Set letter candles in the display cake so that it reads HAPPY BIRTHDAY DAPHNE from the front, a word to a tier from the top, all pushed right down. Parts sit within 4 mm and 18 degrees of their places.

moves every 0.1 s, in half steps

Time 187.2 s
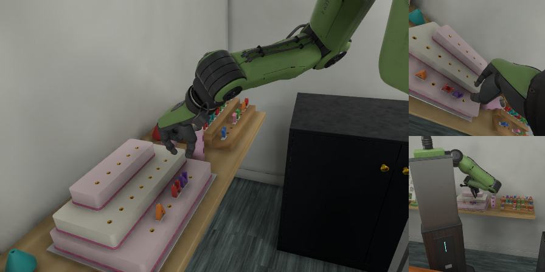C528 R484584393507597523410497543010t515529624i515565626m506544572r490540566e561532417

R533496621544506475500
R534500622542506475500
R534502622540506477500
R536504620538506478500
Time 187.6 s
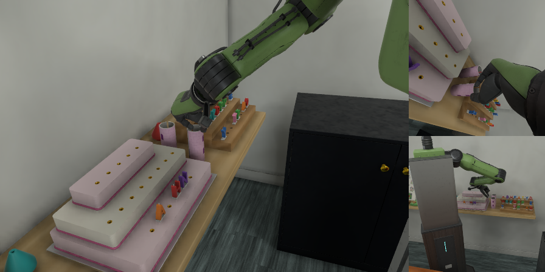C528 R491584421525582551412498547010t515529624i515565625m506544574r490540566e555515427

R537504621535506478500
R539506622532506479500
R539508622530506482500
R540508621525506486500
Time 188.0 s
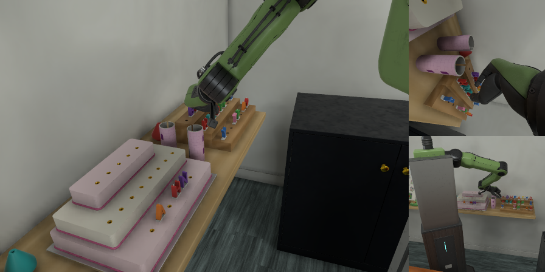C528 R500584448539563567414499550010t515529624i515565625m506544574r490540566e551504431

R540508621521506488500
R537508621516506491500
R536508623512506496500
R535510625505506503500
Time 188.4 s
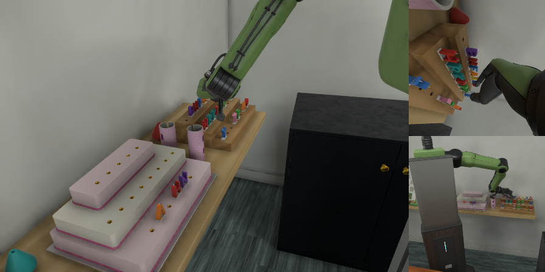C528 R508586476546551573416498554010t515529624i515565625m506544574r490540566e550500432

R533514623497504508500
R530520614485498511500
R525526600472490512500
R516526572460484511500
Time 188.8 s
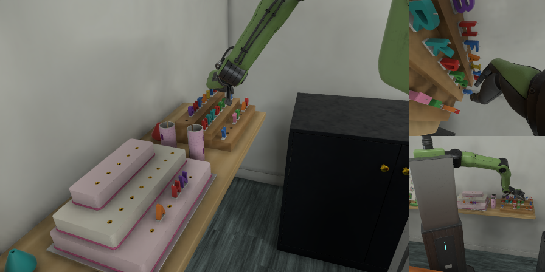C528 R514590499543559569416498555010t515529624i515565625m506544574r490540566e551500432

R506522541455478512500
R497510525454476509500
R497496518457476509500
R501480516461478510500
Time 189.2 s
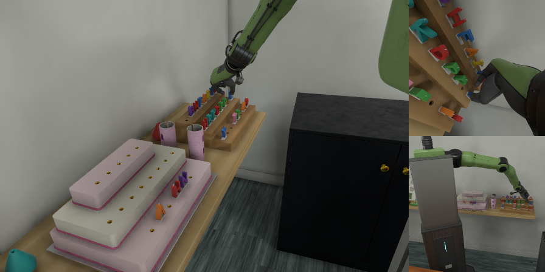C528 R515594508527583549408508537010t515529624i515565625m506544574r490540566e550498433

R504468515469480510500
R509456519476482513500
R513448519481484513500
R516450516486486512500
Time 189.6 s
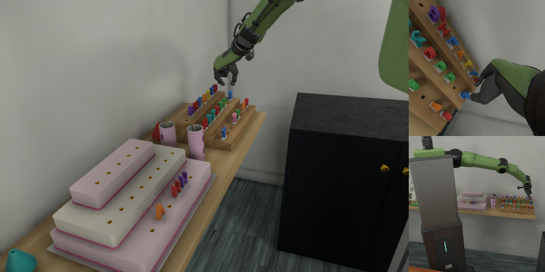C528 R516585511514593534403506523010t515529624i515565625m506544574r490540566e550501432

R515458510492490511500
R509476504495496507500
hold
R500500500500500500500
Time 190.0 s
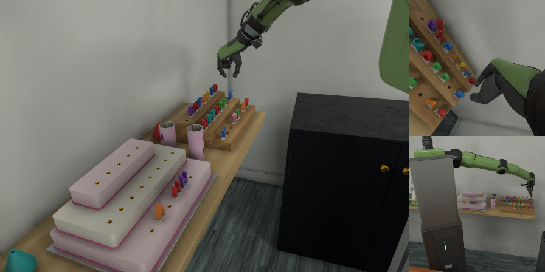C528 R518579513508595531402502518010t515529624i515565625m506544574r490540566e550502432

hold
R501502498
R501510498e500512500
R500526500e500528500
R500540500e500540500
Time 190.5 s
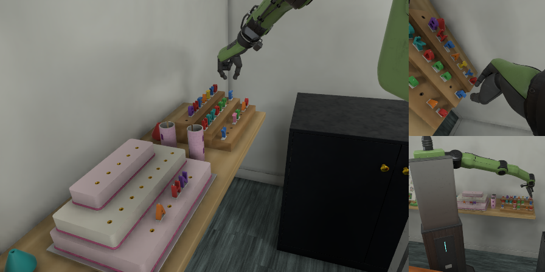C528 R518582512508595531402502518010t515529624i515565625m506544574r490540566e550505432

R499542502e500542500
R499532502e500536500
R500516500e500520500
hold
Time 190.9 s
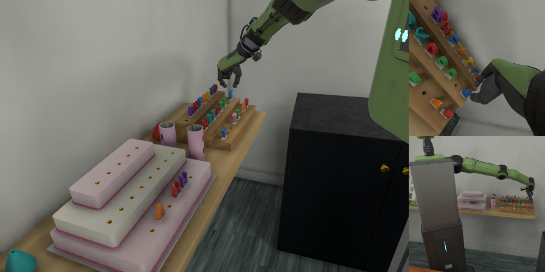C528 R518589513508595531402502518010t515529624i515565625m506544574r490540566e550512432

hold
hold
hold
R498512499500506500500
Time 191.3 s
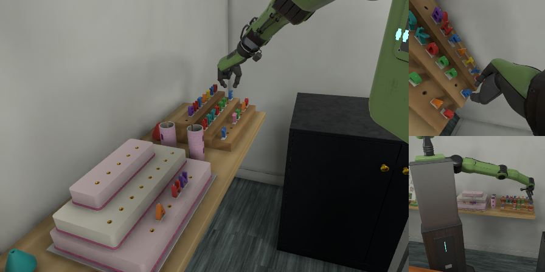C528 R518589513508595531402502518010t515529624i515565625m506544574r490540566e550512432

R498522499503514500500
R497530500504520498500
R498532499506522499500
R498530499507518500500
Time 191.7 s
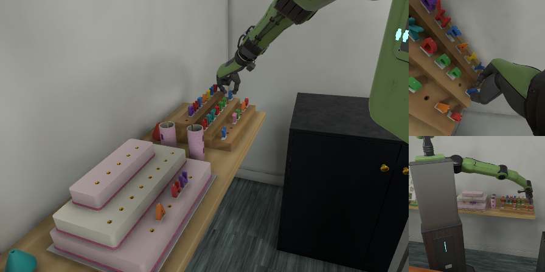C528 R517595513513594532405502531010t515529624i515565625m506544574r490540566e551512432

R500528497509514501500
R498516499
R500504500502502501500
hold
hold
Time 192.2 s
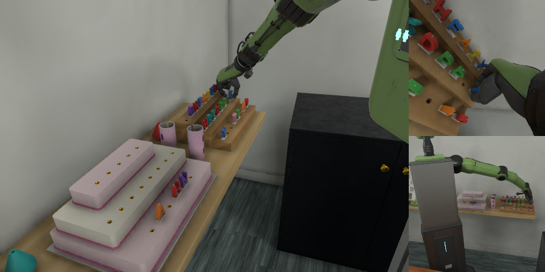C528 R517599513514593535407500537010t515529624i515565625m506544574r490540566e552514432

Rt500505500i500497500
hold
Rt500505500i500497501
Rt500505500i500496501
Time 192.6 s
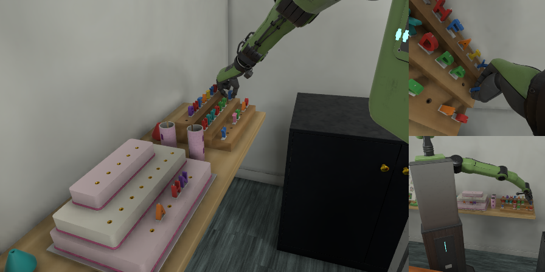C528 R517599513514593535407500537004t515534625i515562626m506544574r490540566e552514432

Rt500505500i500495500
Rt500505500i501493500
Rt500501499i500496499
Rt501505498i501493498m500500499r500500499
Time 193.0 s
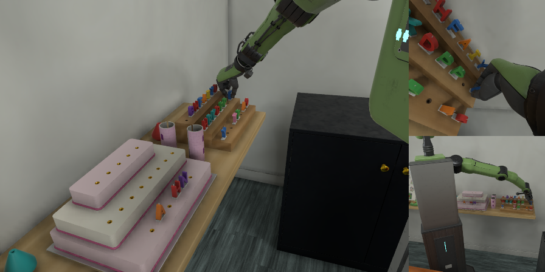C528 R517599513514593535407500537000t515536625i516558626m506544574r490540566e552514432

R500498500t501508497i501492497m500500497r500500497
R500486500497498498500t501509497
R500472503492492497500t501509497m500500497r500500497
R500460503491482499500t501508498m500500497r500500497
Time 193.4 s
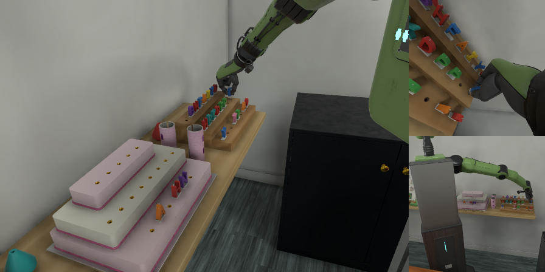C528 R517595513514594532406502533000t515537624i516558626m507544570r490540562e551512432

R503450507493476500500i502492497m500500497
R501448520504480501500m500500497r500500497
R494456537517490500500
R488484545528510498500i500493498m500500497r500501498
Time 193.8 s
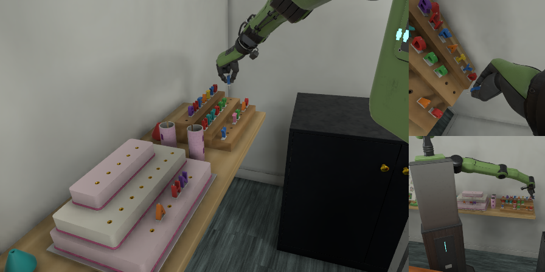C528 R517586518510592537402501522000t515537625i517557626m507544567r490540559e549511432

R485510546537526496500
R488520538539532496500
R490516525538534495500r500501499
R490510508539534493500
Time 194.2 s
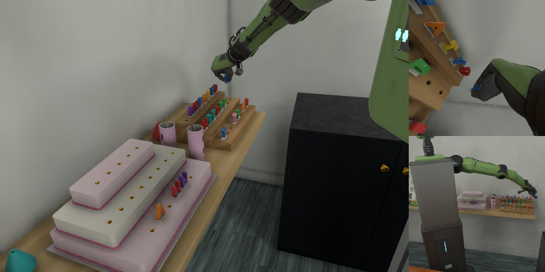C528 R515588527525576560411494545000t515537624i516557626m507544565r490542558e549512432

R491506491543534491500
R493500468541530487500
R493496444538526480500
R492494414534518475500
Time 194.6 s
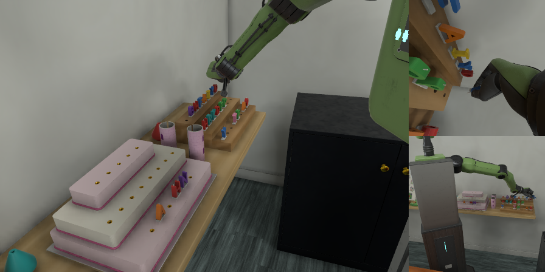C528 R514587518546553572421487560000t515537624i516557626m507544565r490542557e548512432

R493494385529510472500
R490492371522504472500
R490492368513500475500
R486492366507498480500
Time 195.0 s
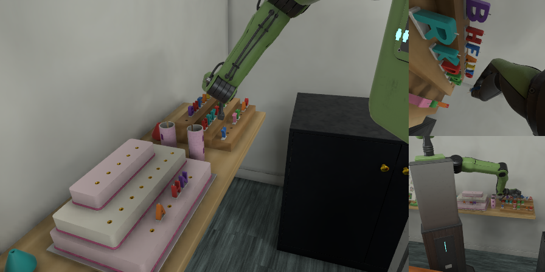C528 R512585490554532577419494559000t515537624i516558626m507544565r490542557e547508433

R485490368499498487500
R481490367495498494500
R480488369488498499500
R476486371484498506500
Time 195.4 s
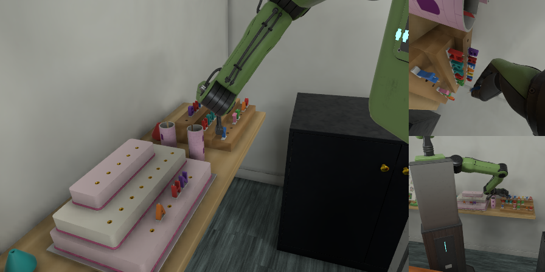C528 R508582461553535577418500557000t515537624i516558626m507544565r490542557e548510432

R473486371479498510500
R469486371473496510500
R467486372469494513500
R466488374465492515500
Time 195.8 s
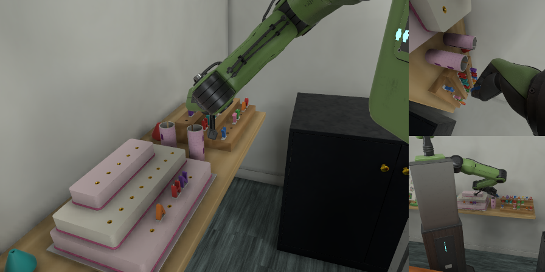C528 R501580433546555570415504553000t515537624i516558626m507544565r490542557e551519430

R466490374462490515500
R470490376461488517500
R471492384462486515500
R477496408469488513500
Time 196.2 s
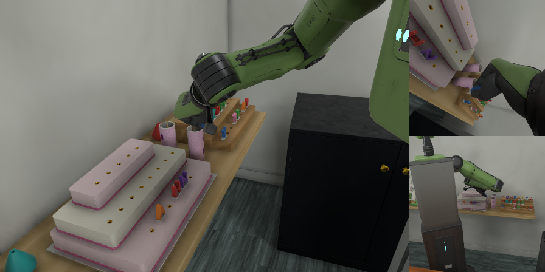C528 R495578407533577555410508543000t515537624i516558626m507544565r490542557e554536422

R483498434477490508500
R491500464488494504500
hold
hold
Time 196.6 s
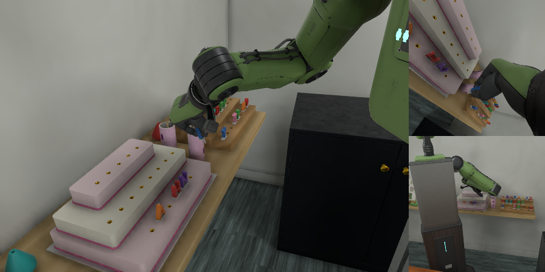C528 R493578400529581550409509539000t515537624i516558626m507544565r490542557e555543417

hold
B500500505
B500500519
B500500535
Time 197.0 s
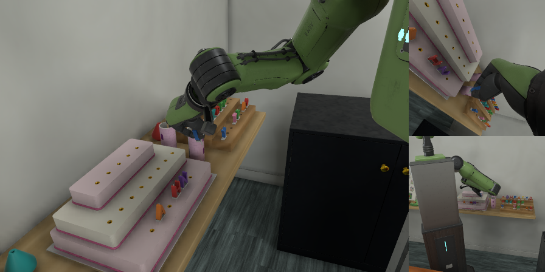C528 R490579397528581551407509536000t515537624i516558626m507544565r490542557e552543417

B500500541
R497500498 B500500534
B500500518
R503500502t502508498
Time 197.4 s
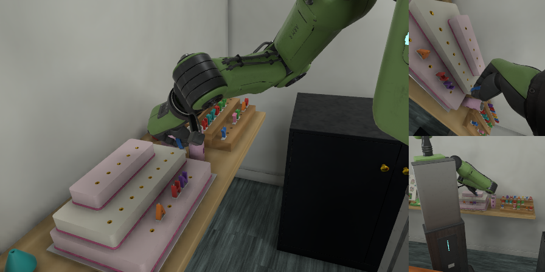C528 R483579389524581553405509528000t515537624i516558626m507544565r490542557e542543414

hold
R502500501499500502500
hold
hold
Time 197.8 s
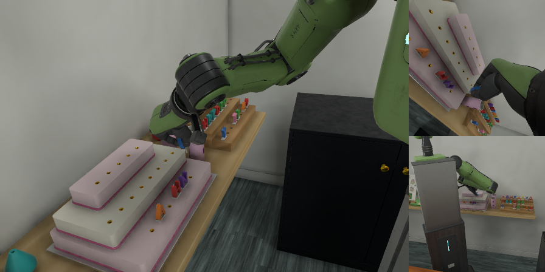C528 R483579390523582553405508529000t515537625i516558626m507544565r490542557e543542414

R500500500
R500508500e500508500
R500522500e500522500
R500532500e500534500
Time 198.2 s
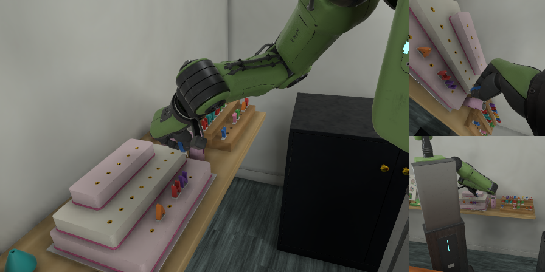C528 R483582390523582553405508529000t515537625i516558626m507544565r490542557e543544414

R500528500e498532499
R501514498e498518499
hold
hold
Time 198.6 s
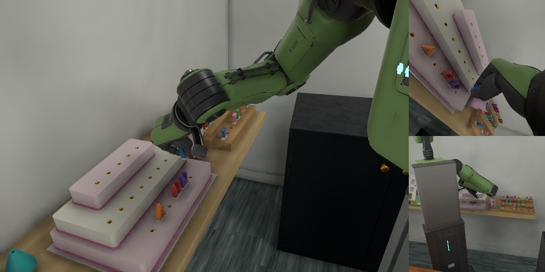C528 R483585390523582553405508529000t515537625i516558626m507544565r490542557e543549414

R500500500
hold
hold
R502500501499506504500
R503502502496512509500
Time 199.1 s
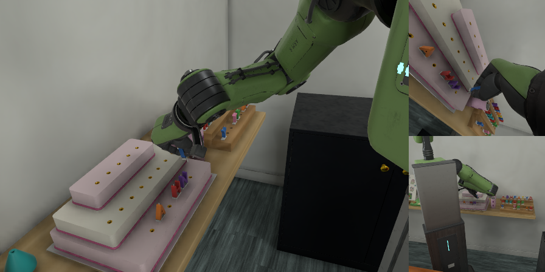C528 R483585390523583551405507532000t515537625i516558626m507544565r490542557e543548415

R503502502494516513500
R502504504494518513500
R504506505492520514500
R507508507492520519500
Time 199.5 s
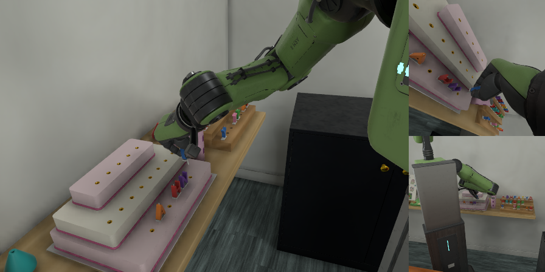C528 R484586391520588543410499545000t515537625i516558626m507544565r490542557e543546416

R508516506491504516500
R509526504490484510500
R508528503491480506500
R504524501492484501500
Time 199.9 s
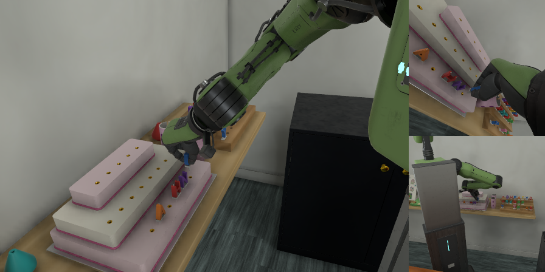C528 R485592392511592539407495537000t516537625i516558626m507544565r490542557e544532424

R501522498494492498500
R500522500
R500522500497500498500
R500524500497502498500
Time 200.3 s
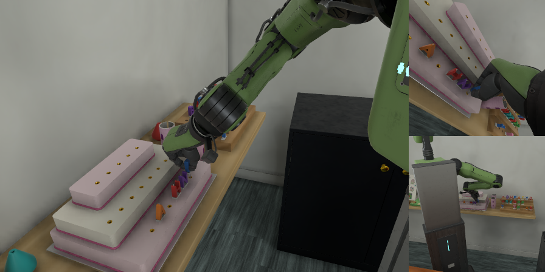C528 R485596392512592536406498535000t516537625i516558626m507544565r490542557e545531425

R497524500497502498500
R497522500497502498500
R500514500
hold
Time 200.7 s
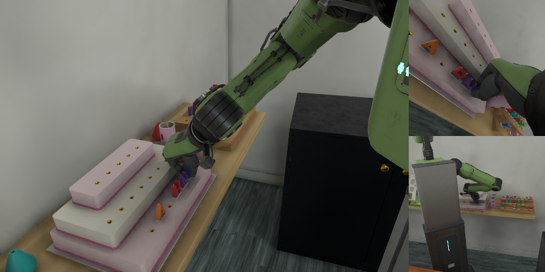C528 R485600392514593534407500537000t515537625i516558626m507544565r490542557e548536422

hold
hold
Rt500505499i501495499
R500500500t500501500i500499500
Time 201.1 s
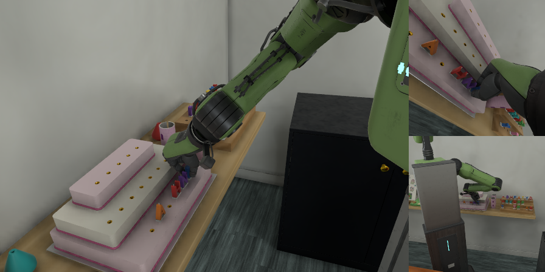C528 R485600392514593534407500537000t515536625i516558626m507544565r490542557e548536422

Rt500499500i500501500
Rt501498500i500503500
Rt500497500i499504500
Rt500494499i499506499m500500502r500500501
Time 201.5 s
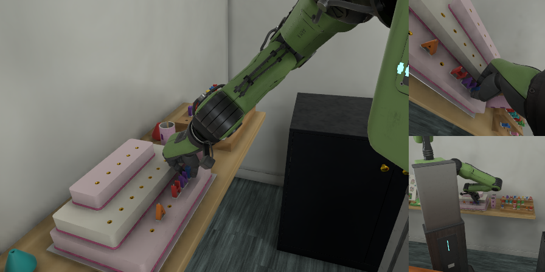C528 R485600392514593534407500537004t515534625i515561626m507544565r490542557e548536422

Rt500494499m500501503r500499505
Rm500500504r500499505
R500496500t500498500m500501504r500499505
R500488500m500500502r500499504e499488502
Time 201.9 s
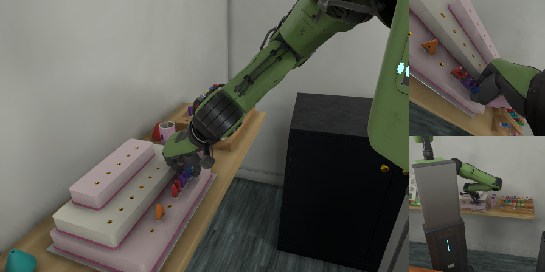C528 R485600392513593534407500537012t515528624i515565625m507545570r490541563e548535422

R500484500m499500502e500484500
R500486500m499500502r500500502e500486500
hold
Rm500500502
hold
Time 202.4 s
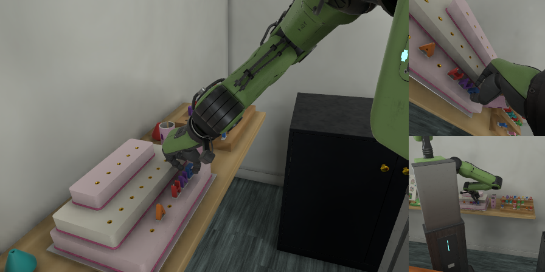C528 R485597392513593534407500537012t515528624i515565625m506544572r490540566e548533423

hold
R501478498503498502500m500499501
R501456506510496502500
R507454542529496493500m500499501
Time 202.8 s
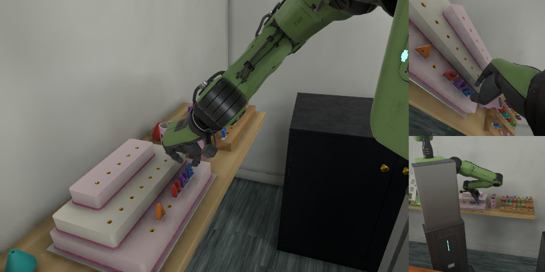C528 R485591394512591541406497535011t515528624i515565625m506543573r490540566e544528425

R513460580549496483500m500500501
R518470603558496470500
R523478614561498462500
R527486619559500458500
